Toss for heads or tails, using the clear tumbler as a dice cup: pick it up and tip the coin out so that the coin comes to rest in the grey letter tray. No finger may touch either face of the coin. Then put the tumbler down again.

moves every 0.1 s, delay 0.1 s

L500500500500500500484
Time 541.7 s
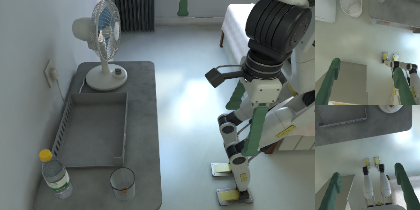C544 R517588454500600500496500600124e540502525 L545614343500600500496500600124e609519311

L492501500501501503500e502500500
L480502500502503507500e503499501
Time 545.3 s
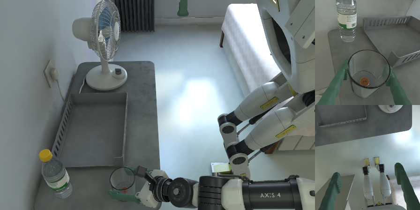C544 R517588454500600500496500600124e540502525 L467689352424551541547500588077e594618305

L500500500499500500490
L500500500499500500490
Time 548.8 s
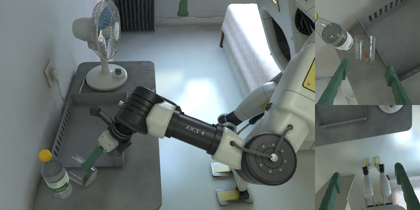C544 R517588454500600500496500600124e540502525 L450674361452588503555527579086e551614324

L496516487499493484500e465476524
L497515491499493485500e467478527
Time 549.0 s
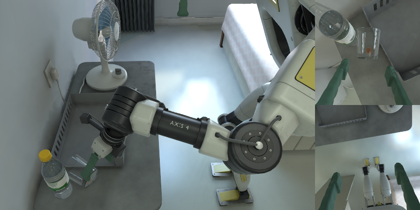C544 R517588454500600500496500600124e540502525 L449678357463593500554521582086e543609328

L497513494498494488500e470480527
L497509497498495490500e477482525
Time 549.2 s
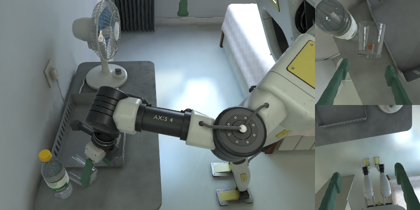C544 R517588454500600500496500600124e540502525 L449681355474596498552515584086e536605334

L498504498e486489516
hold
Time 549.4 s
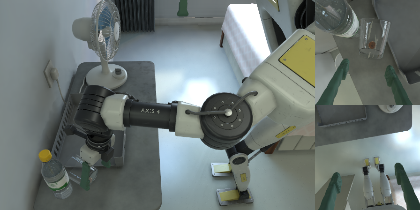C544 R517588454500600500496500600124e540502525 L448683354481598497549512586086e531601339

L501500499500500500500
hold
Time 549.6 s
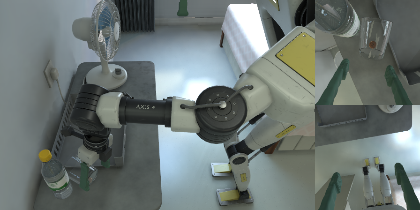C544 R517588454500600500496500600124e539502525 L448684354483598496549512586086e530600340

L498502501
L490510506
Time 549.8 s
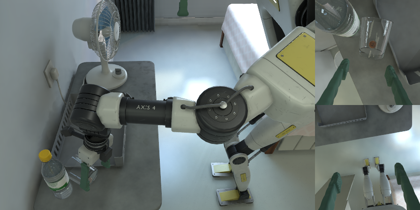C544 R517588454500600500496500600124e539502525 L448684354483598496549512586086e530600340

L482518511
L480521513
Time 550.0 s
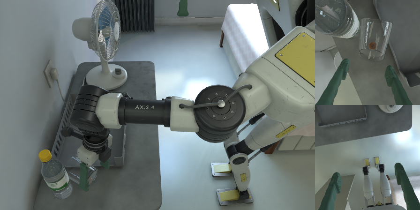C544 R517588454500600500496500600124e539502525 L446685355483598496549512586086e528600343

L480520512499500500500
L485515509
